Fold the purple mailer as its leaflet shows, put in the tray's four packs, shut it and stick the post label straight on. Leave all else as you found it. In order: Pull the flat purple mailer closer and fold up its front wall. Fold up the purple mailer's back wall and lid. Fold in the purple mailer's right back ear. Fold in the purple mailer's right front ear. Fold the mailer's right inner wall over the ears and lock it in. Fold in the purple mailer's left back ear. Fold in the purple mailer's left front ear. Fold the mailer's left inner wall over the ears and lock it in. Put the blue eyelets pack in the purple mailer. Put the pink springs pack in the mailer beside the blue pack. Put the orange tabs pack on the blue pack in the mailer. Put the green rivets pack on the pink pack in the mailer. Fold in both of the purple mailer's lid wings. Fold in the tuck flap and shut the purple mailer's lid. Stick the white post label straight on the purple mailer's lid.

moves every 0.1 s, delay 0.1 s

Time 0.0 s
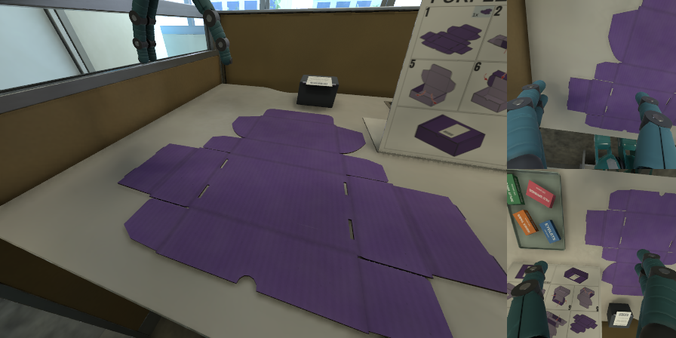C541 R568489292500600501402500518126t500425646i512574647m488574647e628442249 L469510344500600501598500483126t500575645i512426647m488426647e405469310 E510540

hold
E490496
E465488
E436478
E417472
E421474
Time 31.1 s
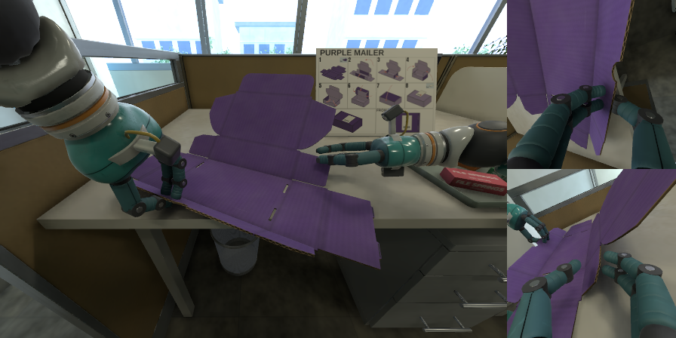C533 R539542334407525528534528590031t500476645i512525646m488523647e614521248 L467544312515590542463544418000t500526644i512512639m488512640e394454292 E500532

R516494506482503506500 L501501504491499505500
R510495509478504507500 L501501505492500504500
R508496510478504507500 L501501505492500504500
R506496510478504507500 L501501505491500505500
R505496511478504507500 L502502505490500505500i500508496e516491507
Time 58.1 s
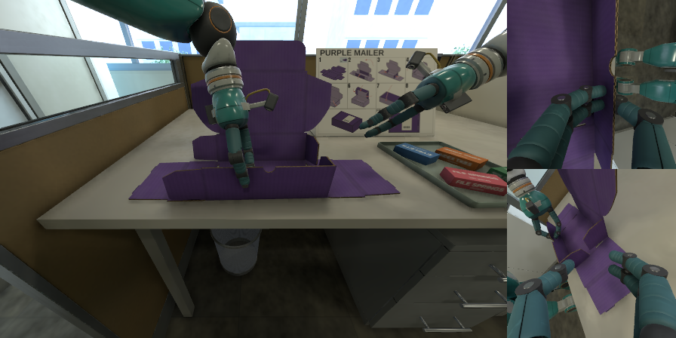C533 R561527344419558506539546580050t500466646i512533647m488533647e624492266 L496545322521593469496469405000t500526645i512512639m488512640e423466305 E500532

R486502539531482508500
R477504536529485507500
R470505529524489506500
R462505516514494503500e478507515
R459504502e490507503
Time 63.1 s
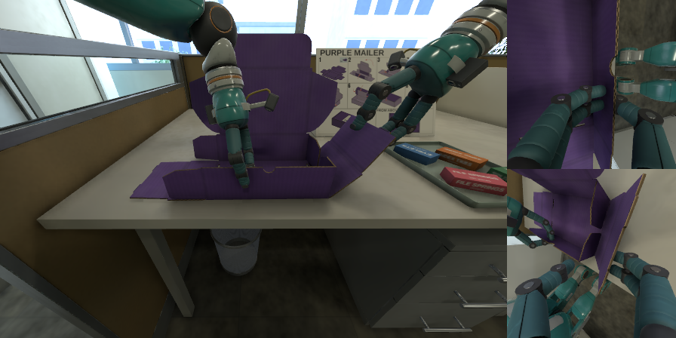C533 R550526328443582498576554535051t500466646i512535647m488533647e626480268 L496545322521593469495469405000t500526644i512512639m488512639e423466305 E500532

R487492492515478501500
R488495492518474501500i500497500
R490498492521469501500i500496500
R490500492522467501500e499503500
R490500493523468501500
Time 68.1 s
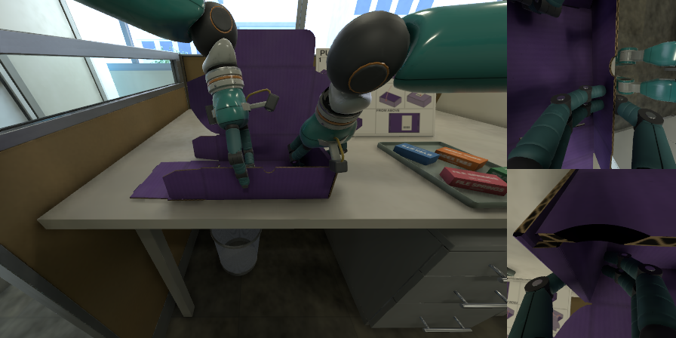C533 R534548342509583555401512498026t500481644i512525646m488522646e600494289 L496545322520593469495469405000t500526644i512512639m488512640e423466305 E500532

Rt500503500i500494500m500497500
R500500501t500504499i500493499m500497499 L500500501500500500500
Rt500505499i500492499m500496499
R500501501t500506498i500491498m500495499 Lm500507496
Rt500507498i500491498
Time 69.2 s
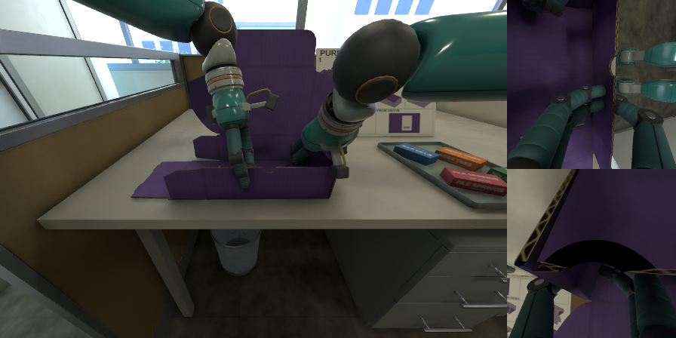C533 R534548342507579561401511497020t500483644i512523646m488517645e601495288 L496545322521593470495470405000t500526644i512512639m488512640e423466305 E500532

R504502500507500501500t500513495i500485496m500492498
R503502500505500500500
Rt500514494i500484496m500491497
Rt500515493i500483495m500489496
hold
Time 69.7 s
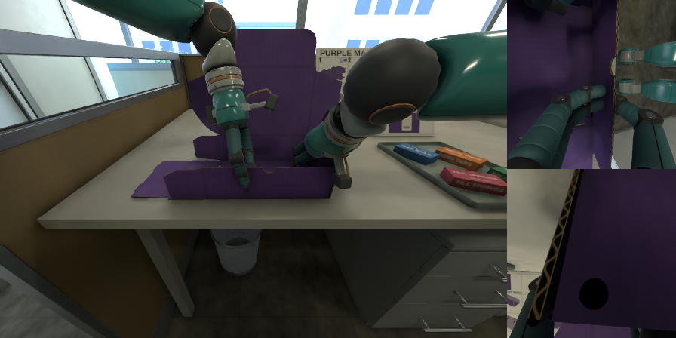C533 R534548341505573568401510497017t500485644i512522646m488516645e604497285 L496545322521593469495470405000t500526644i512512639m488512640e423466305 E500532

Rt500516493i500483495m500488496 Li500506497
Rt500517492i500484495
Rt500517492i500484495m500488495
R500501500t500518491i500485495m500488495
Rt500518491i500487496m500488495
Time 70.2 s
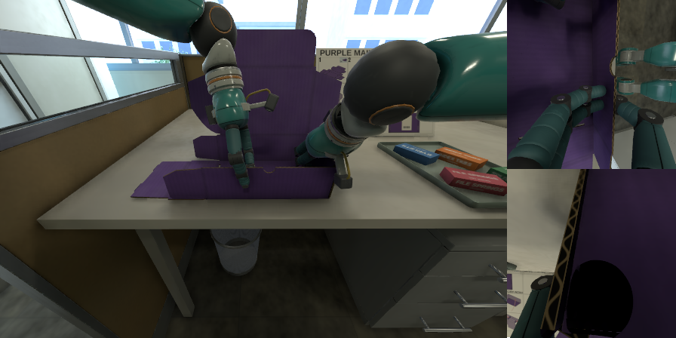C533 R535549342506573568401511498005t500490642i512513644m488511644e604497285 L496545322521593469495470405000t500526644i512512639m488512640e423466305 E500532

Ri500488496m500488495
Rt500518491m500487495
Ri500487496 L499507498
R499500500 L500503499
R500500500 L500501499
L500500500
R500500500t500519490i500486494m500486494
L500501500500500499500
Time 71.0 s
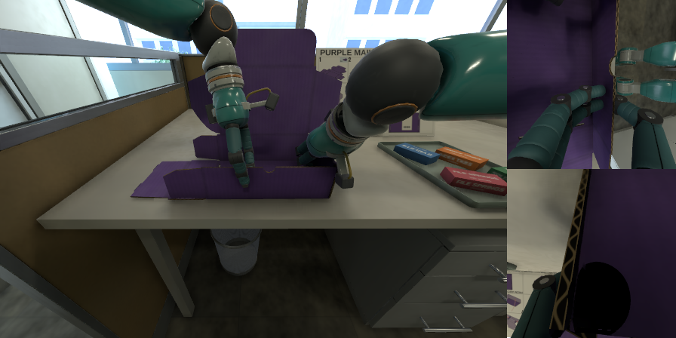C533 R536548342506573568401510497004t500491643i512513645m488511644e604497285 L496544322520593469495470405000t500525644i512511640m488511640e423466305 E500532

Lt500481493i500507496m500508495
hold
hold
B500496500
B500490500
B500483500
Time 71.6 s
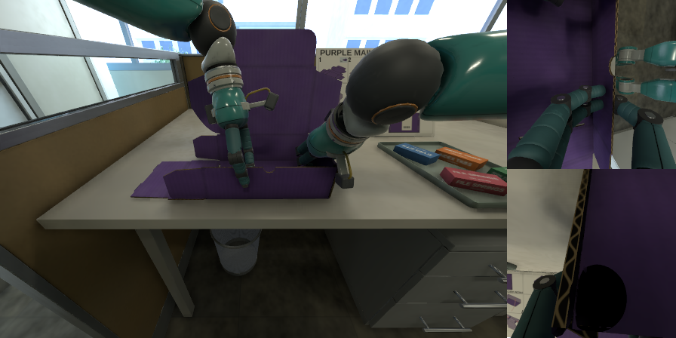C533 R536548342506573568401510497004t500491643i512513645m488511644e605497285 L496545322521593469495470405000t500525644i512511640m488511640e423466305 E500532

B500478500
B500474500
B500470500
B500467500
B500466500
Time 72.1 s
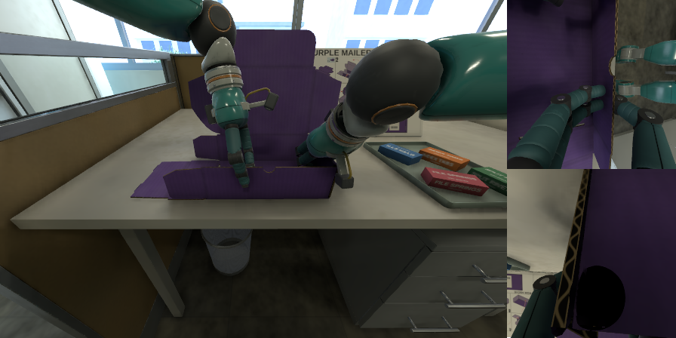C533 R536548342506573568401510497004t500491643i512513645m488511645e604497285 L496545322521593469495470405000t500525644i512511640m488511640e423466305 E500532

B500465500
B500466500
B500467500
B500471500
B500475500
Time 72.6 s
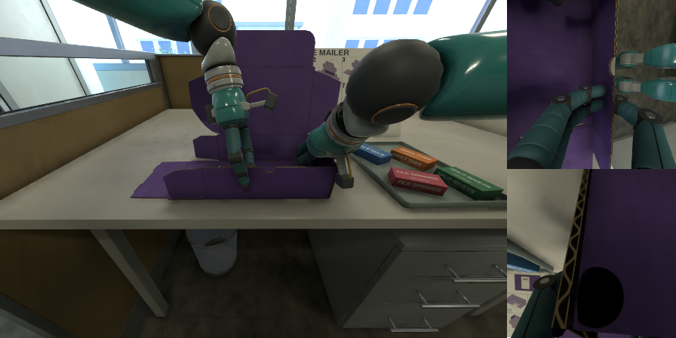C533 R536548342506573568401510497004t500491643i512513645m488511645e604497285 L496545322521593469495470405000t500525644i512511640m488511640e422466305 E500532

B500480499
B500485499
B500490500
hold
hold
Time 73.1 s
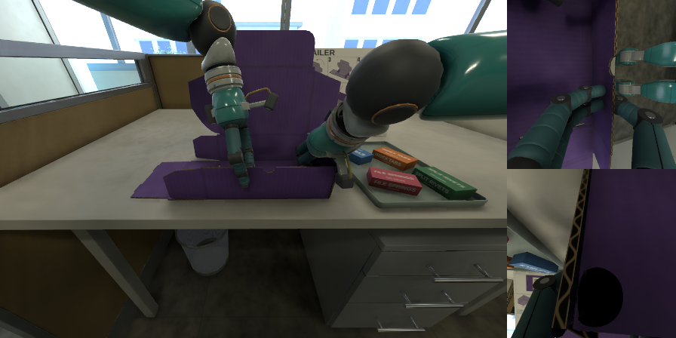C533 R535548342505573568401510497004t500491643i512513645m488511645e604497285 L496545322521593469495470405000t500525644i512511640m488511640e422466305 E500532

hold
hold
hold
R501500501506500501500t500516491i500487495 L500500500
R501501501512500502500t500513494i500490497m500489496
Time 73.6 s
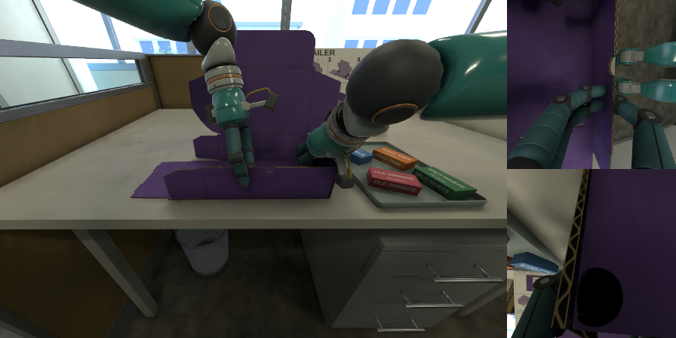C533 R536548342506573568401510497004t500491643i512513645m488511645e604497285 L496545322521593469495470405000t500525644i512511640m488511640e422466305 E500532

R501502501513500499500t500511495i500492497m500490496 Lm500509494
R501503502512500497500t500509496i500493498m500491496
R501506502508500497500t500508497i500494499m500492497
R501510501505500497500i500495499m500493497
R501513501504500497500t500507497i500493498m500495498
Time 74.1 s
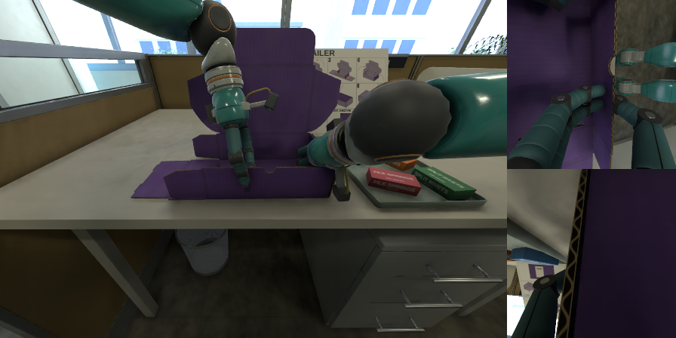C533 R535548342506560580401512498005t500491643i512513645m488512645e604501282 L496545322521593470495470405000t500525644i512511640m488511640e423466305 E500532

R501515501504500497500
R502515501
R502514501505500498500t500506497i500493498m500495498
hold
Ri500494498
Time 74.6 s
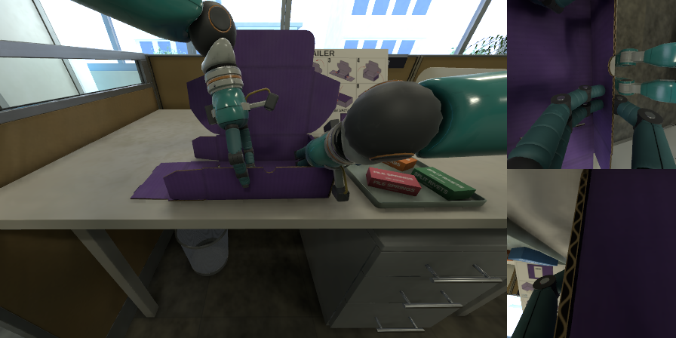C533 R535549342506561579401514497005t500490643i512514646m488512645e604501283 L496545322521593470495470405000t500525644i512511640m488511640e423466305 E500532

Rt500506498
hold
hold
R502516501
R502518501
hold
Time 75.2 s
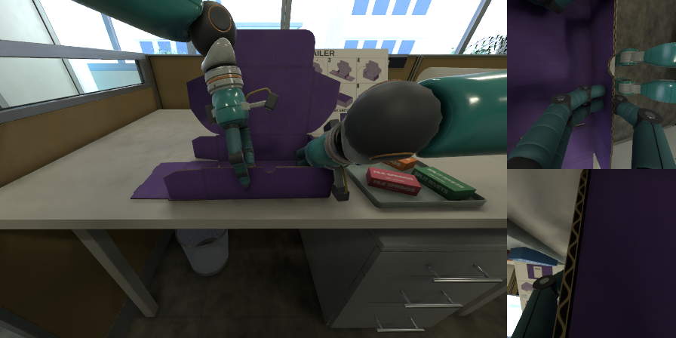C533 R535549343506561579401514497005t500490643i512513645m488512645e604501283 L496545322521593470495470405000t500525644i512511640m488511640e423466305 E500532

R503518500
hold
hold
R502507502506500500500t500504498i500497499m500498499
R501497503505500501500t500500499i500499500m500499500
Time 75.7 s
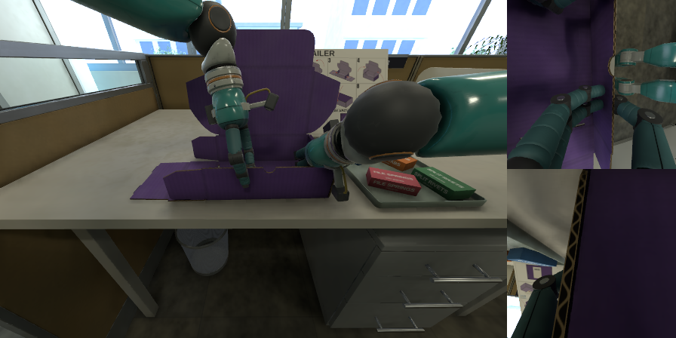C533 R535549342506562578401513497006t500490644i512513645m488511645e604501283 L496545322521593470495470405000t500525644i512511640m488511640e423466305 E500532

R501496503506500501500t500498500i500502500m500502500
R500496503t500497500i500503500m500503500
Rt500497501i500503500m500503500
R500500500t500497500
Rt500497500
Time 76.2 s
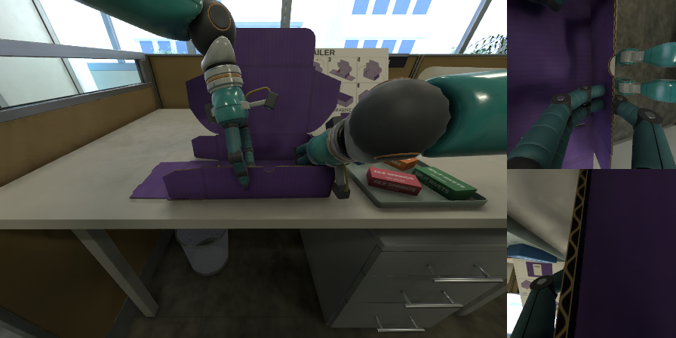C533 R535547343505559581401512497012t500486644i512517646m488515645e605501282 L496544322521593470495470405000t500525644i512511640m488511640e422466305 E500532

Rt500496500m500502500
Rt500496501i500501500m500503501
Rm500503501
Rt500497501i500501501
R500502499i500501501
Li500509495m500510493
Rm500501500
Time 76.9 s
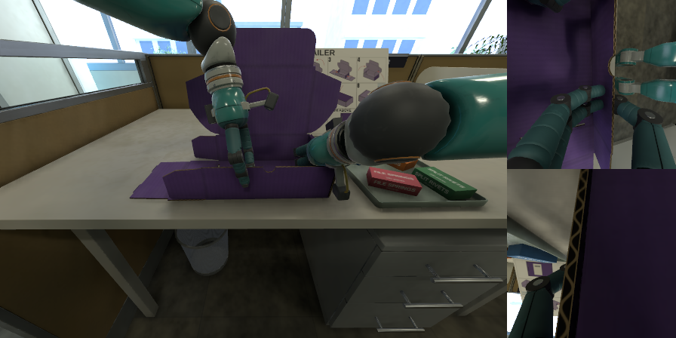C533 R535548343505558581401512497021t500480645i512519647m488518646e605501282 L496544322521593470495470405000t500525644i512511640m488511640e422466305 E500532

hold
R500501500500500500500
R500500500500500501500 Lt500490497i500504498m500505497
R501497500500500502500 L501499500t500499500i500501500m500500501
R501494500499500502500 Lt500501500i500498500m500498500
R500492501498500503500 Lt500502500i500497500m500497500
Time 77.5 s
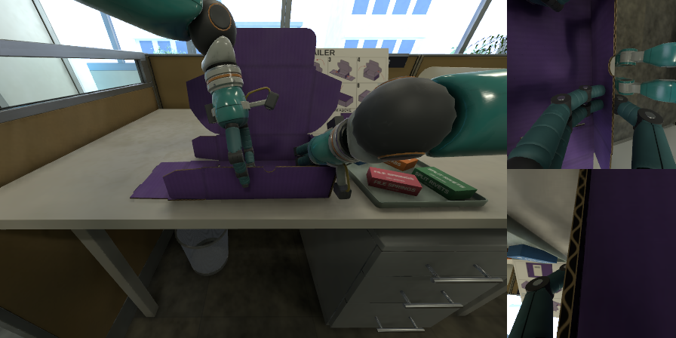C533 R535547343504559581401510497022t500480645i512519647m488519646e605501282 L496544322521593469495470405000t500527645i512511640m488511641e422466305 E500532

R500482499492501504500e504482507 L495490500501500499500t500503499i500495500m500496500
R500467494483502504500 L488471501502499497500t500508500i500486503m500484503
R498461489478505506500 L476463503504496492500t500517500i500465505m500472505
R496468486477510512500 L462472504507492486500t500516501i500469506m500466506
R494480487480516516500 L452482506510489480500t500509501i500476504m500474504e426495461
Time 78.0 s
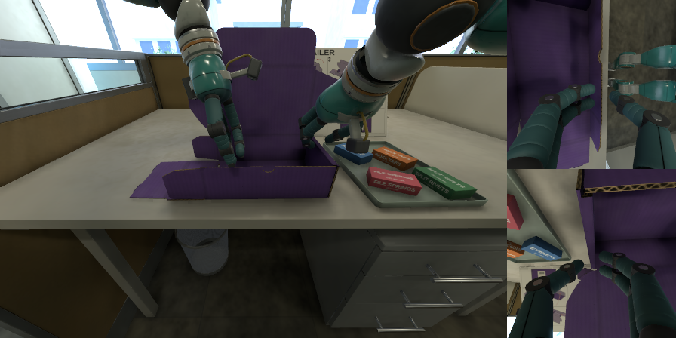C533 R535533339501578563400500502022t500480645i512519647m488519646e607490286 L489532323531592475496475403030t500539645i512490644m488492644e412460302 E500532

R494488488482519517500 L449486507510489477500t500501500i500484501m500481501e427500451
R495493488483521517500 L452491513508489478500t500496500m500490500
R495495488483522516500 L457499523504490480500t500494500i500493500m500494500
R494494489483523515500 L464504534500492482500t500493500
R494495489483523513500 L472510541497494485500t500493500
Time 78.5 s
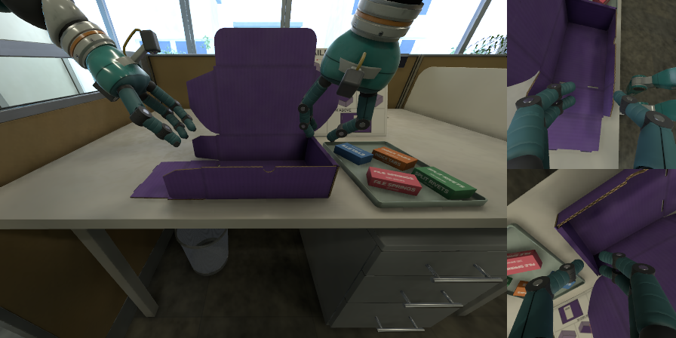C533 R532527332491593535413476543022t500480645i512519647m488519646e606489288 L464527332567575497510488401055t500540646i512468646m488468646e380462280 E500532

R493498489483523511500 L477513544495495487500
R492501489483523509500 L479514544495496489500e521528518
R490503490482523507500 L484516538496496491500e525528519
R489505490481524505500e487504506 L493520527497497493500e525531514
R488507489481525503500e490496508 L499520515498498496500e519527509
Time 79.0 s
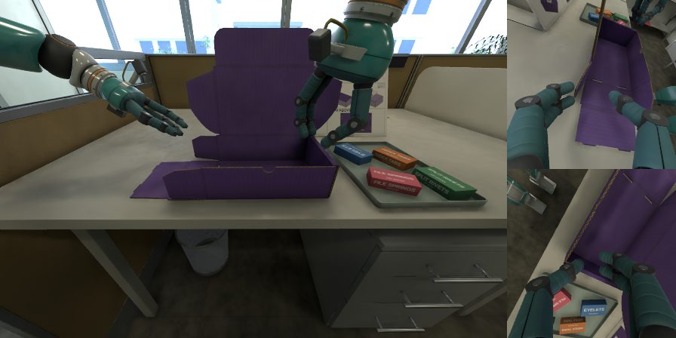C533 R527527325483598508446484582022t500480645i512519647m488519646e601493289 L453534354582558498514477404050t500535646i512467646m488468646e387478285 E500532

R488508490481525501500e490497508 L500512506
R489507490481525500500
R489507489481525499500e488502505
R490507491485520498500e493496505 L500500500500500500500
R495503496492510499500e498495504
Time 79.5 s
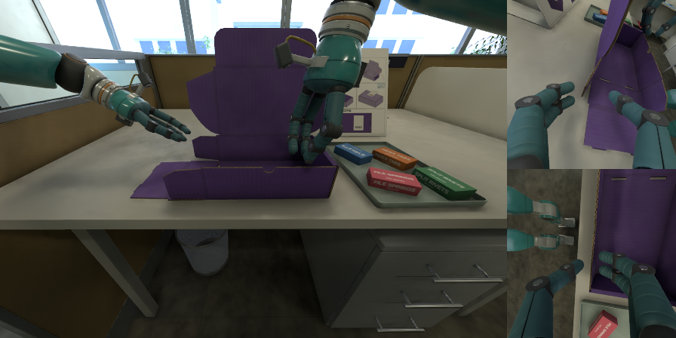C533 R520531318481596482490517598022t500480645i512519647m488519646e595494292 L453538357583556498514476404050t500534646i512467646m488468646e392485287 E500532

hold
hold
hold
hold
hold
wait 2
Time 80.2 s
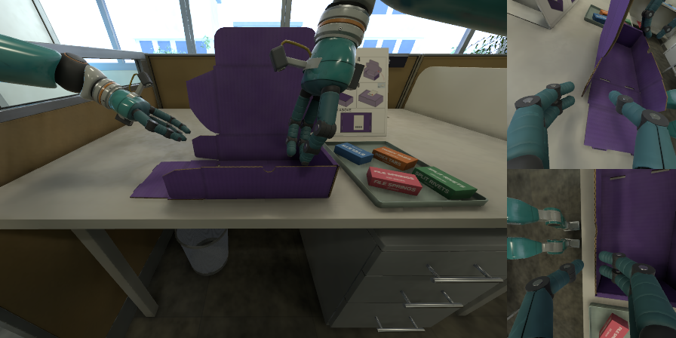C533 R520531318480596479495521598022t500480645i512519647m488519646e594492293 L453538357583556498514476404050t500534646i512467646m488468646e392485287 E500532

R498510501t500504501i500495500m500496501
R495521502500501500500
R494525502t500504500i500494500m500495500
R494523501500501500500t500506500i500494500m500494500
R496514501t500506500i500494500m500494500
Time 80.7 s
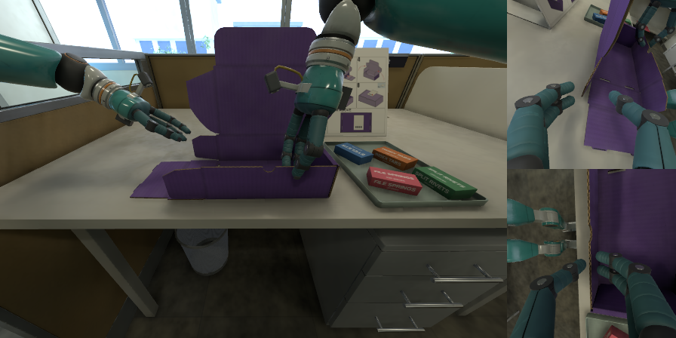C533 R518539319480596479496521598013t500484646i512514647m488515647e592495293 L453538357583556498514476404050t500534646i512467646m488468646e392485287 E500532

Ri500494500m500494500 L503501500
Rt500506500i500494500m500494500 L517506502500501500500
R500500500t500506500i500495500m500494500 L531512504
Rt500502499i500498499m500498499 L533513503500501500500
Rt500510495i500492496m500492496 L525510499498499501500
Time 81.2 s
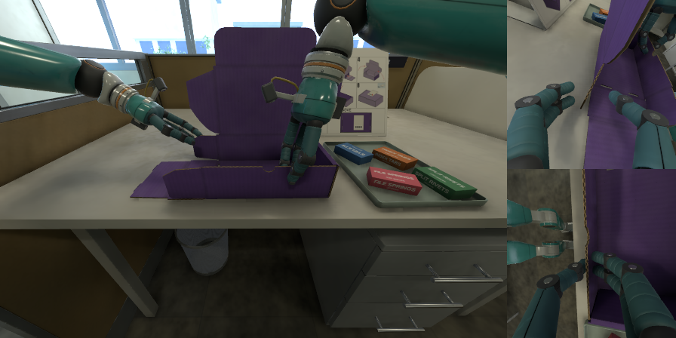C533 R517542319480596479496521598000t500490647i512507648m488508648e592497292 L462541358583556497513475404050t500534646i512467646m488468646e396487289 E500532

R500503500t500519489i500485492m500486492 L514503489489491504500
R500505500t500525485i500481490m500481490 L506497480480483508500e478479491
R500506500 L502497477480479508500e474475488
R500507500 L503500480484478506500e478479488
L506502485487480504500e485483492
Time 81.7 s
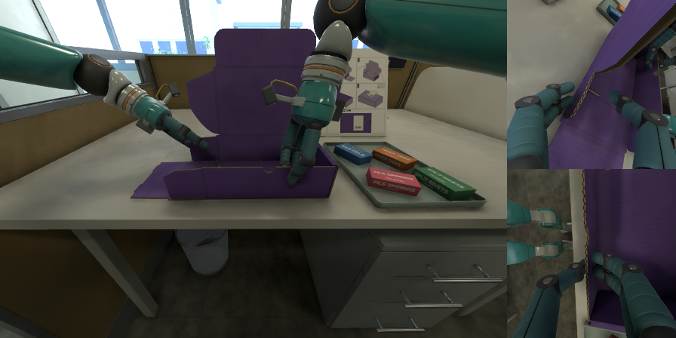C533 R517543319479596479496520598000t500491645i512506646m488506646e592498292 L468543350577563502539455420050t500534646i512467646m488467646e391482287 E500532

L508502490488481503500e492484497
L508502492488481502500e495484499
L509501492488481501500e497483501
L515503489488478500500e501479504
L520504487490475499500e508470509
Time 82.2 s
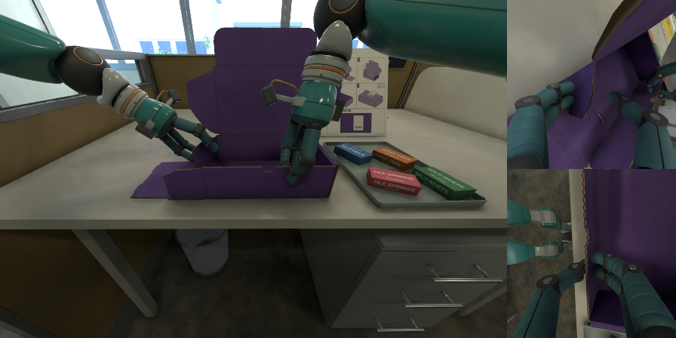C533 R517543319479596479496520598000t500491645i512505646m488506645e592497292 L473543344572568515565442451050t500534646i512467646m488466646e386473285 E500532

L521503488494480499500e517466515
L520504490499488499500e526465520
L520504491501492500500m500502500e539459524
L519503496503494500500m500501500e550458525
L519502505505495501500e554466522
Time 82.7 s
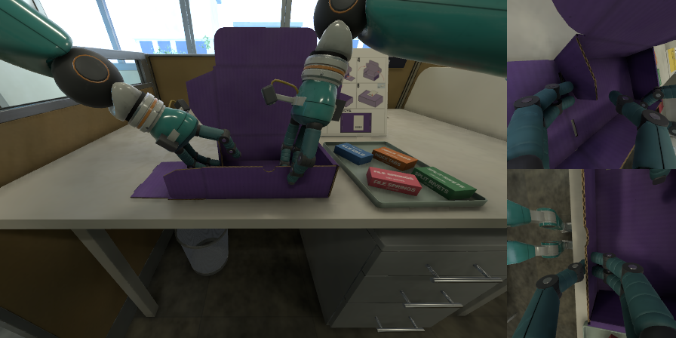C533 R517543319479596479496520598000t500491645i512505646m488506645e592498292 L484545338567568530574438474051t500534646i512466647m488468646e397454294 E500532

L518503511505495501500i500502500m500499500e547482517
L516502516505497501500
L512502517504498501500
L507501516502499500500i500502500m500497501
L504502513i500502500m500496501
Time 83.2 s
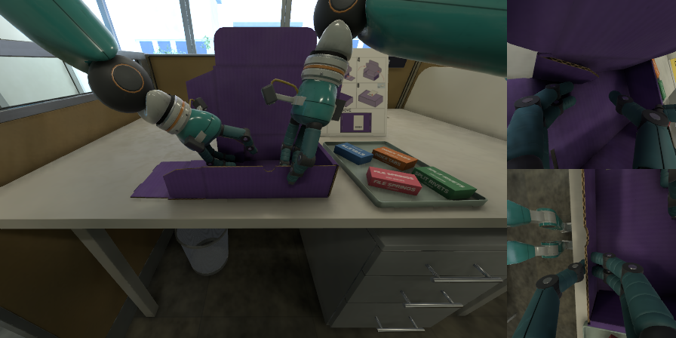C533 R517543319479596479496520598000t500491645i512505646m488506645e592498292 L492546345564566540577442474050t500534646i512466647m488469646e419445302 E500532

L502502508i500502500
L500501502
R501507498m500484492 L496501492m500494501
L490501484499501500500m500493501
L482500480495502500500i500499500
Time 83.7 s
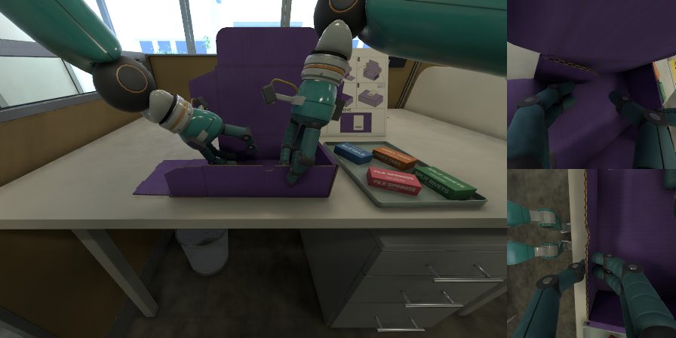C533 R517543319479596480496520598000t500492645i512506646m488506645e592498292 L492546344564566540577441474048t500534645i512469647m488469646e418446302 E500532

L477497481493503499500
L475491485492503498500m500494501
L475485489492503497500i500499500m500497501
L471482489492502497500m500502500
L462483487492499497500m500504499
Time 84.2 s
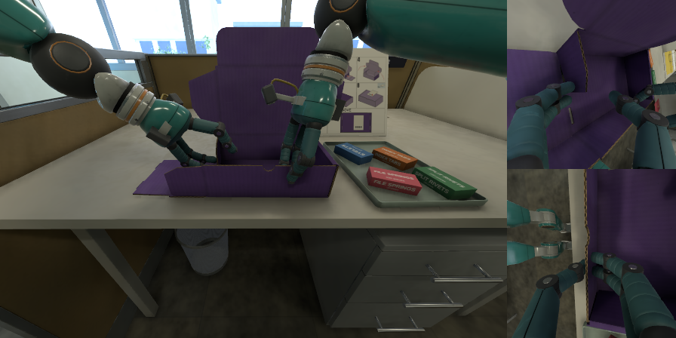C533 R517543319479596480496520598000t500492645i512506646m488506645e592498292 L480541336568568528574436478052t500534645i512468647m488463647e396450292 E500532

L460485482493498496500
L462488477493497495500
L469492470493497496500
L480496461495497497500
L492501458496496498500
